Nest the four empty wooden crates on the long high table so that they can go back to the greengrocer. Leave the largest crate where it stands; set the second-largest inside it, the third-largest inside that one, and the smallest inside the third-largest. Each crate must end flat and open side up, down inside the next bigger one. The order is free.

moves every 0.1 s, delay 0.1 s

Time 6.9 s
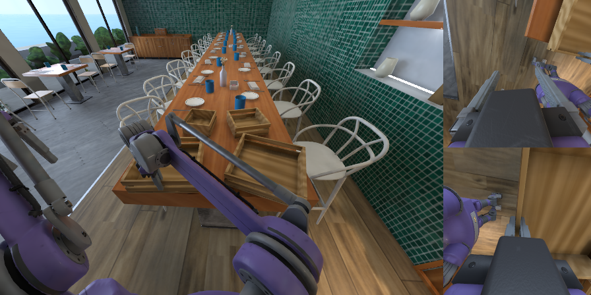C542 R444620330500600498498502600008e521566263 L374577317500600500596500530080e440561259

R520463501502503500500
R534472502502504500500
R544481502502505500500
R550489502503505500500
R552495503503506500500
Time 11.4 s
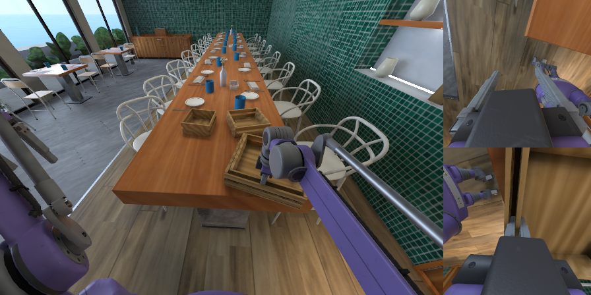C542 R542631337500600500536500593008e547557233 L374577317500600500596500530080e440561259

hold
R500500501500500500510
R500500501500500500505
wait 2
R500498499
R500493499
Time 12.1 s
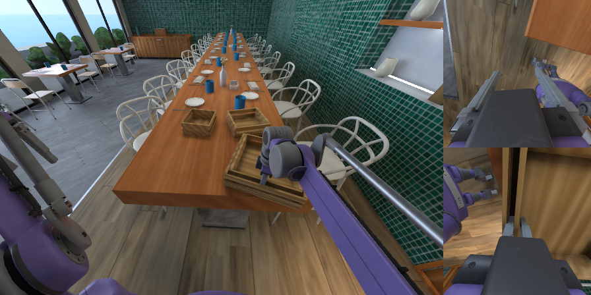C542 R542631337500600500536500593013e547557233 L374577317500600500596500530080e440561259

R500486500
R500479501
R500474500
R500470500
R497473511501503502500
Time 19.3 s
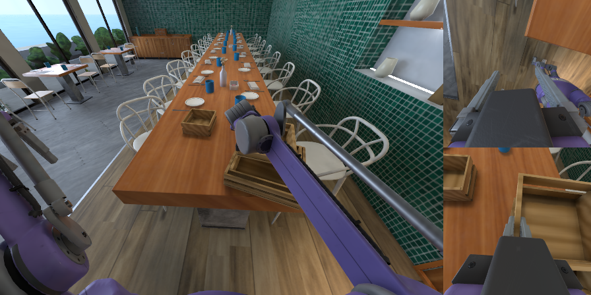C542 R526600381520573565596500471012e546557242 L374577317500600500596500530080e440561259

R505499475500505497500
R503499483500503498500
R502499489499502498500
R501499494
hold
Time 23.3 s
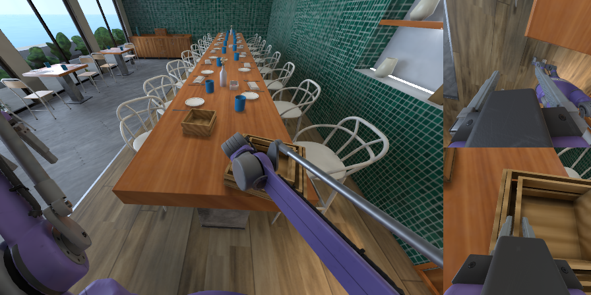C542 R528617373526573564594498465022e548557237 L374577317500600500596500530080e440561259

R492475513501499500500
R484479526502498500500
R478488537503497499500
R473497544503497499514
R472501546503497499500
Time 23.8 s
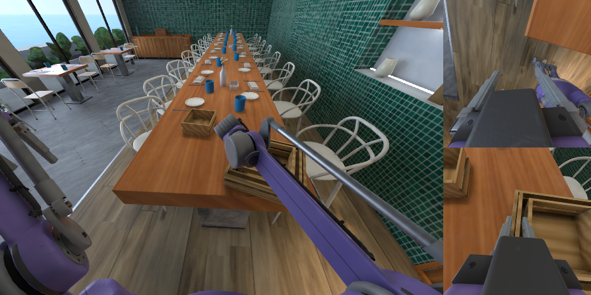C542 R519609389524570567595498468022e543558250 L374577317500600500596500530080e440561259

R472501546504496499500
R472501545504496500500
R472501545503496500500
R472501546503497500500
R472501546504497500500
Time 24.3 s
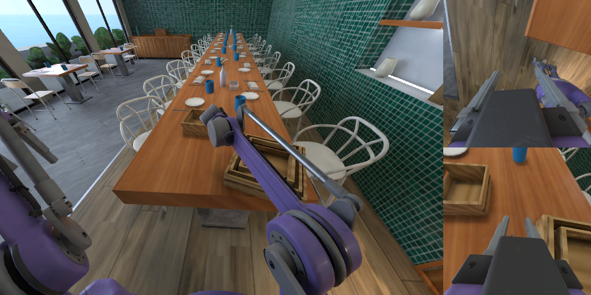C542 R503609414520566572597499474036e532568273 L374577317500600500596500530080e440561259

R472501545504496500500
R472501545504496500500
R473501543506497500500
R475502540508497502500
R480503531509498503500
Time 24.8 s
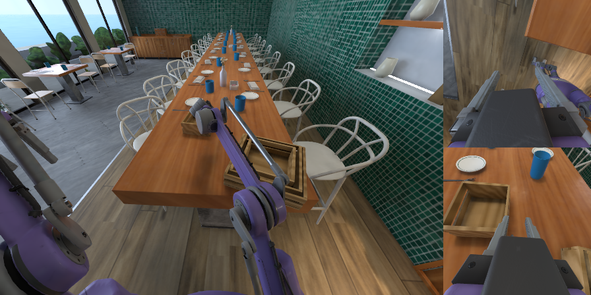C542 R488610438515559579598502480036e521588295 L374577317500600500596500530080e440561259

R487505522509498503500
R493508511
R499509503501500500500
R500505500499500499500
hold
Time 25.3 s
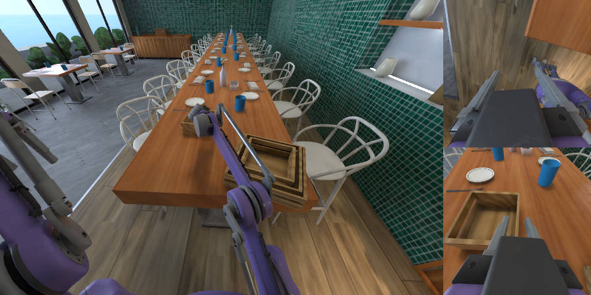C542 R484614444513554583598505482036e519592298 L374577317500600500596500530080e440561259

hold
R500501500
R500504500
R500507500499500500500
R500512499497500499500
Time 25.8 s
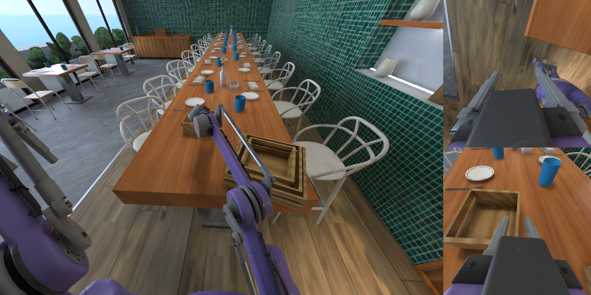C542 R484616444513555583598505482036e519593298 L374577317500600500596500530080e440561259

R500518499496500498500
R500520499496500498500
R500520499496500499500
R500515500497500499500
R500509500498500499500
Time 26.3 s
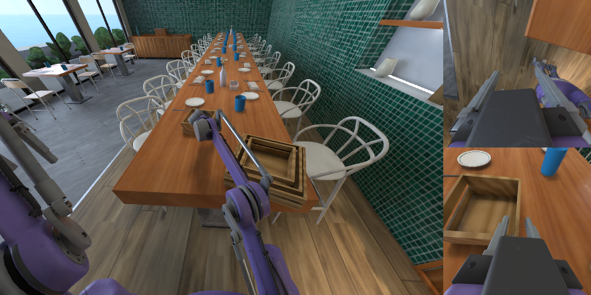C542 R484625444514560579598501482036e518595300 L374577317500600500596500530080e440561259

hold
hold
R499502500
R499502500500500500464
hold
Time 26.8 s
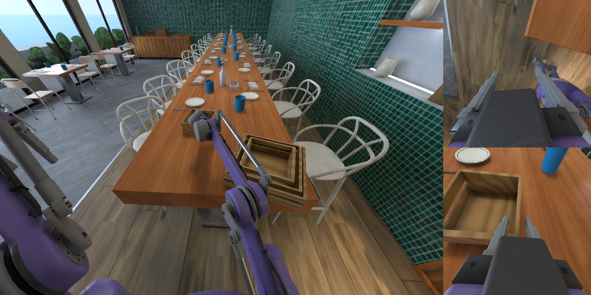C542 R484626444514560578598501481036e518596300 L374577317500600500596500530080e440561259

hold
hold
hold
hold
hold
hold
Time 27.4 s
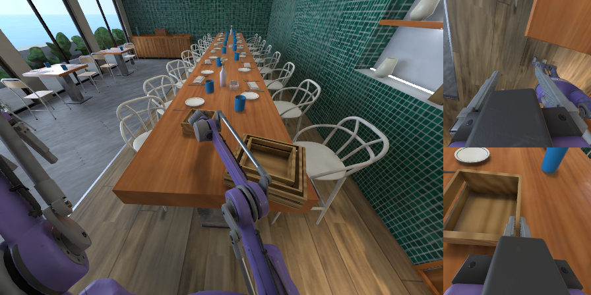C542 R484626444515560578598500481008e518596300 L374577317500600500596500530080e440561259

hold
hold
R500497500
R500493500
R500486499502499501500
R501479497504500502500
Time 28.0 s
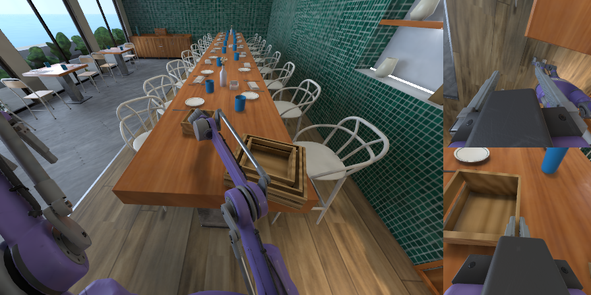C542 R484624443515561578598499482008e518596300 L374577317500600500596500530080e440561259

R502471495505500503500
R502464494506500503500
R505459493507499504500
R509458492505497503500
R518464490500493500500
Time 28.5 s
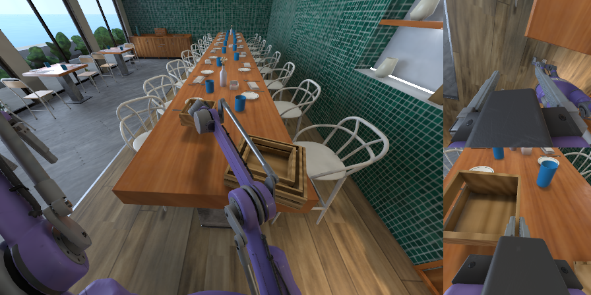C542 R487605440511555583599504484008e521588295 L374577317500600500596500530080e440561259

R526473488496489498500
R535484485497487499500
R540493480499485500500
R543497475500484500500
R544498473501485501500
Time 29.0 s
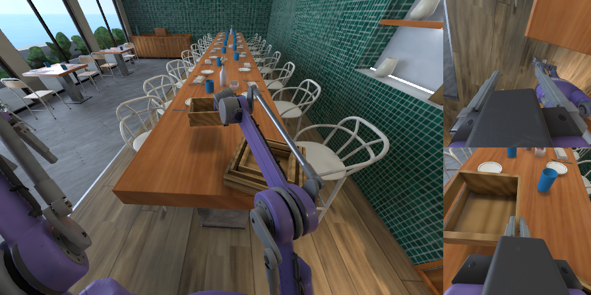C542 R505598430489561579599500513008e536572281 L374577317500600500596500530080e440561259

R544499473501485501500
R544500473501484501500
R544500473501483501500
R543499473501483501500
R541499472501483502500
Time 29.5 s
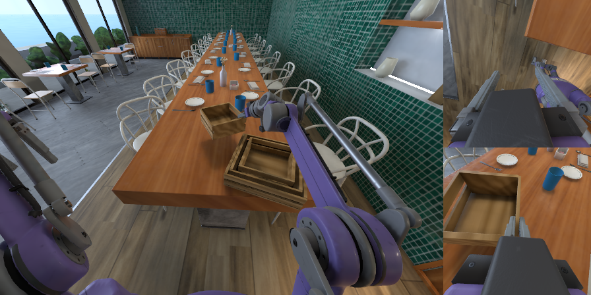C542 R529598415464561571589500546008e547564267 L374577317500600500596500530080e440561259

R539499472501483502500
R538499473501483501500
R537499473500483501500
R536499472500483502500
R535499472500483503500
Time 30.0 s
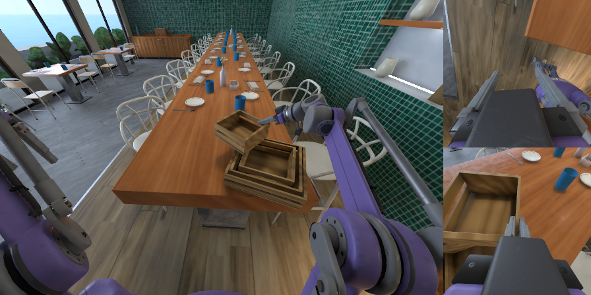C542 R550598400442561554567499574008e555564267 L374577317500600500596500530080e440561259

R532499472500484502500
R529500474500485502500
R525500477499486502500
R522499480499488502500
R517499484499491502500
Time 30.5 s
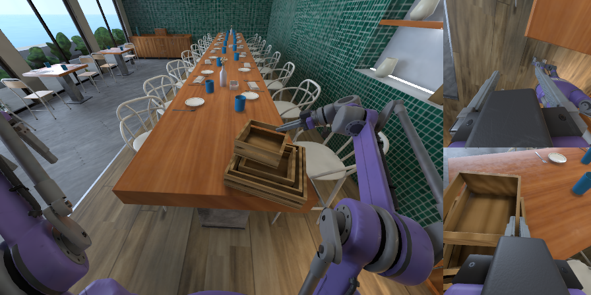C542 R566598387429561535543499590008e563568273 L374577317500600500596500530080e440561259

R513499487499493503500
R508499491499496502500
R505499495499498502500
R502499497
R501499499498499502500
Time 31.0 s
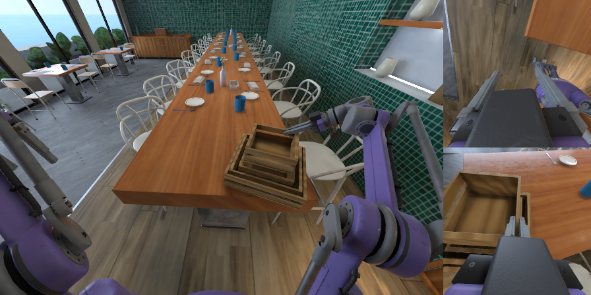C542 R570598383426560529536500593008e566570275 L374577317500600500596500530080e440561259

hold
R499498500498500503500
R499498499
hold
hold
hold
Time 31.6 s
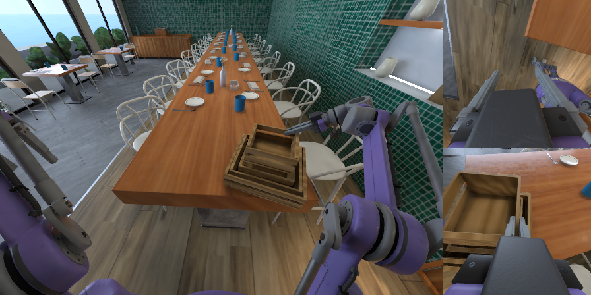C542 R570598383425560528536501593008e567570275 L374577317500600500596500530080e440561259

R500498499498500502500
R499498499
hold
hold
hold
R501504499
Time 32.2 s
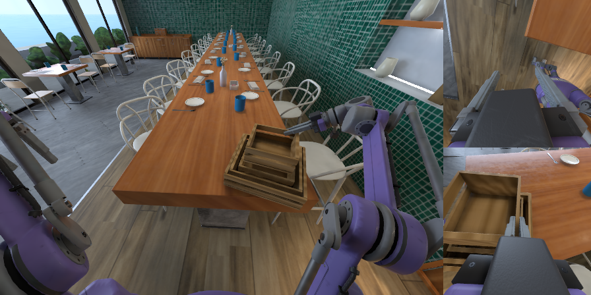C542 R570598383425560528536502593008e567570275 L374577317500600500596500530080e440561259

R502510500499501502500
R501514500
R500515499
R500515499
R500514499
